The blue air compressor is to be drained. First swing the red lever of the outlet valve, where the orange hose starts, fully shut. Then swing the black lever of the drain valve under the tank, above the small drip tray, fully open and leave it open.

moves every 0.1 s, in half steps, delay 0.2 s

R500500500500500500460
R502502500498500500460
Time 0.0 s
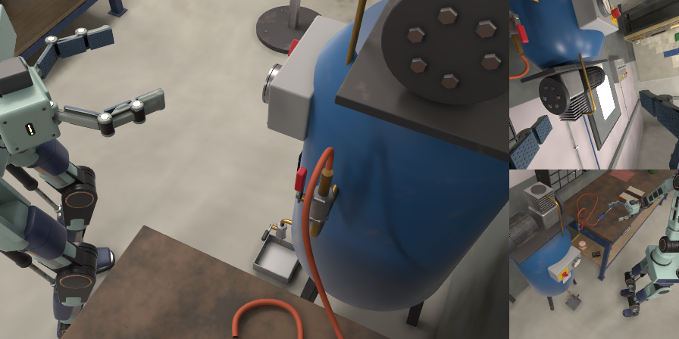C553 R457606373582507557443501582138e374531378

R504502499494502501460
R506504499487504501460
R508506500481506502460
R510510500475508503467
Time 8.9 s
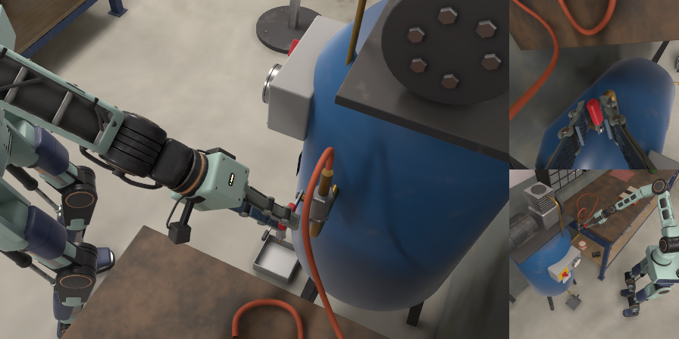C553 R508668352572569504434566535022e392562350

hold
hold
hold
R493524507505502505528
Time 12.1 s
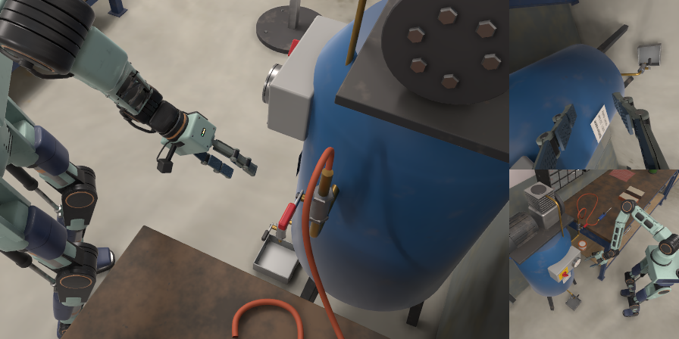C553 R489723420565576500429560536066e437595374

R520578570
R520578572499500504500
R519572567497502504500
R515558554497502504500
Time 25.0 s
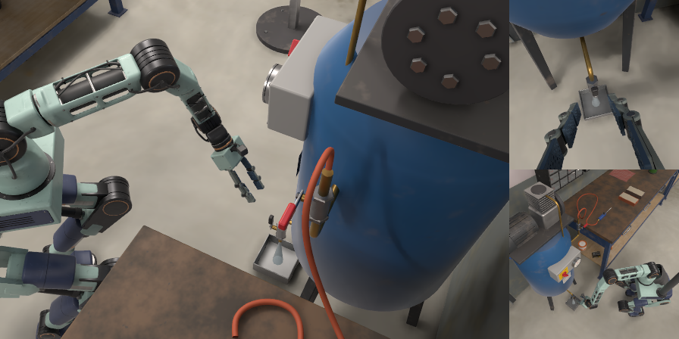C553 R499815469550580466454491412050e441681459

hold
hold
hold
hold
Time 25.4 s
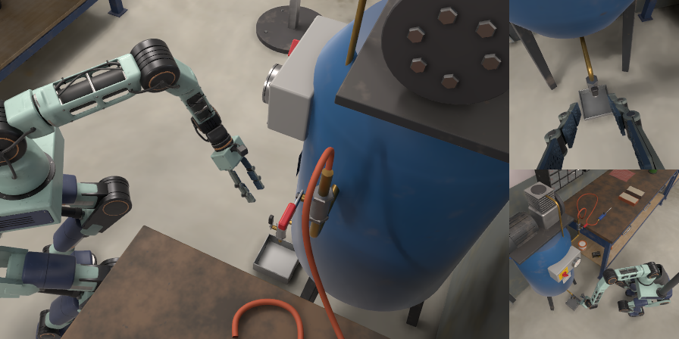C553 R499815469550580466454491412050e441681459

hold
hold
hold
hold
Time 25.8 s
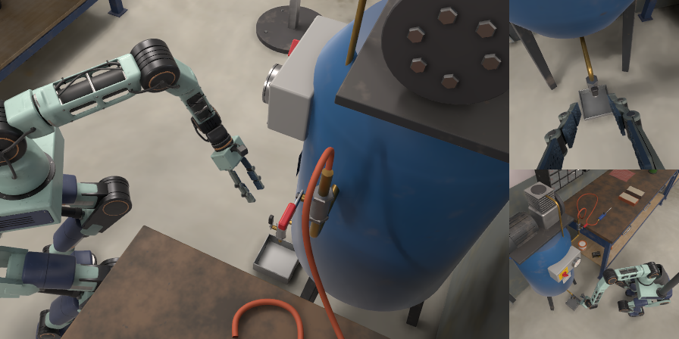C553 R499815469550580466454491412050e441681459

hold
hold
hold
hold
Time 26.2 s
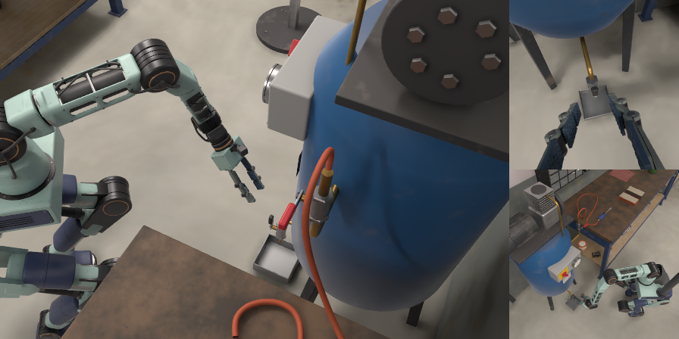C553 R499815469550580466454491412050e441681459

done
